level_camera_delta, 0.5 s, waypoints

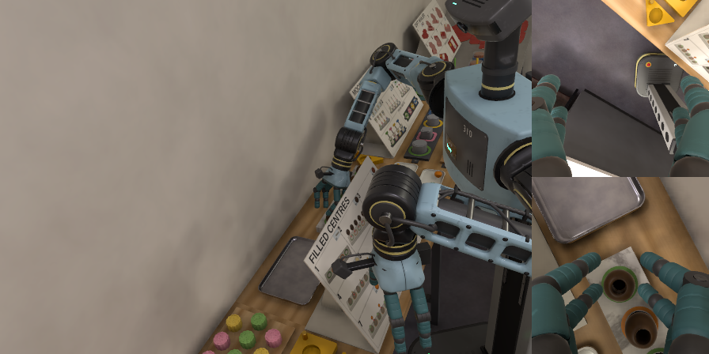R 19 891 1086, -42 86 -28, -56 0 83, 37, tips 19 -26 132, 19 27 131, -19 27 131, -19 -27 131. L 92 599 461, 0 100 0, -9 0 100, 112, tips 19 66 131, 19 -66 131, -19 -66 131, -19 66 131. Base. Camera 1823, -11 56 82, 98 19 0

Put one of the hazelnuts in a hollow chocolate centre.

R512426577500522500464t500513497i500483496m500484496r500517496 L501500500500500500500 B500500500
